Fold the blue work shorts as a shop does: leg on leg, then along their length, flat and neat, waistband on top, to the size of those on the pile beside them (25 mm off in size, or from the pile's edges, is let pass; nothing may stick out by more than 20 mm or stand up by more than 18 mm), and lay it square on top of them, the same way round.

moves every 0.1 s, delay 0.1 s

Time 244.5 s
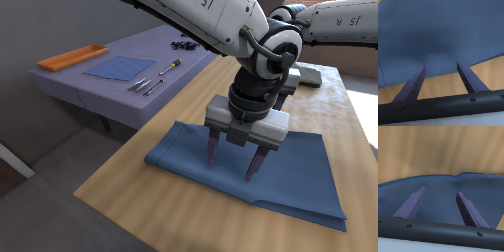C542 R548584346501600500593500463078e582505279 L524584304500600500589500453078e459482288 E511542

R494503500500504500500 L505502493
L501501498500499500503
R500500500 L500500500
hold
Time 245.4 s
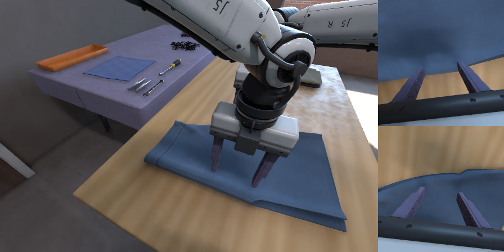C542 R546585346501600500591499459081e580505280 L526585302500600500591500458081e462481286 E511542

R500510501 L500510500
R500511501 L500511500
R500512501 L500512500
R500512501 L500512501
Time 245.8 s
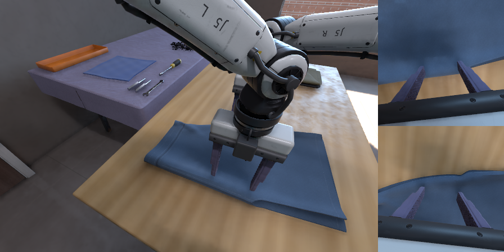C542 R546589346501600500591499459081e580507281 L526589302500600500591500458081e463483287 E511542

R500512501 L500512501
R500511501 L500511500
R500510501 L500510500500500500497
R500508501 L500508501
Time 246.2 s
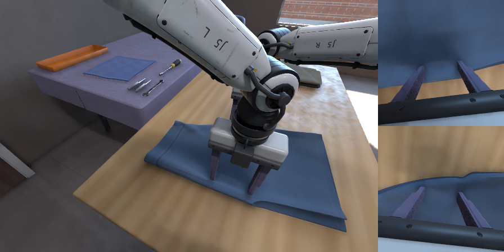C542 R546594347501600500591499459081e580509282 L526594302500600500591500458081e465485288 E511542

R501505501500501500497
L500503500
R501503500500500500500
R500503500500500500509
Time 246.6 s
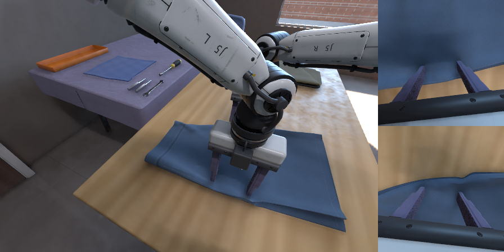C542 R546595347500600500591500458081e580510283 L526595302500600500591500459078e465486289 E511542

hold
hold
hold
hold
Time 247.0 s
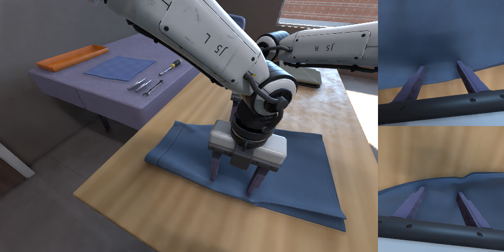C542 R546595347500600500591500458079e580510283 L526595302500600500591500458078e465486289 E511542

hold
hold
R501503500500500500495 L500503500500500500497
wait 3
L500503500499500500497
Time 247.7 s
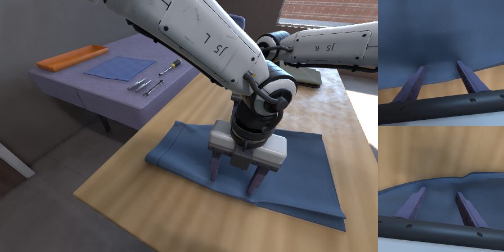C542 R546595347500600500591500458075e581510282 L526595302500600500591500459076e465486289 E511542

hold
R500503500500500500495 L499503500500500500497
hold
L499503500500500500497
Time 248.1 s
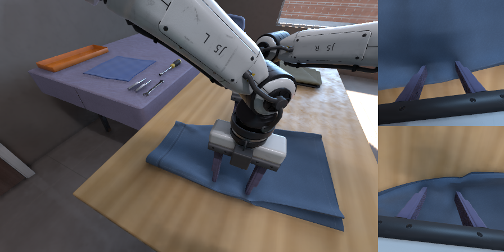C542 R546595347500600500591500458070e581510282 L526595302500600500591500459071e465486289 E511542

hold
R501503500499500500494 L500503500500500501497
hold
L500502500499500500497
